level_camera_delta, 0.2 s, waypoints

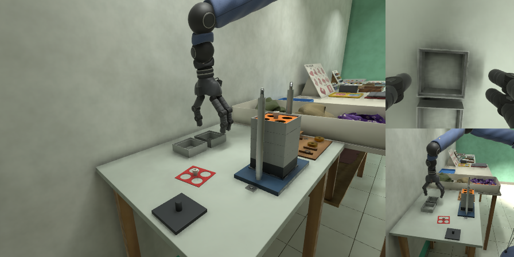R 60 205 721, 9 99 7, 68 -1 -73, 109, tips 0 -67 177, 15 65 178, -15 65 178. Camera 286, -2 29 96, 100 6 0

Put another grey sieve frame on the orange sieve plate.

R495510509501500500499t500500500i500500500m500500500
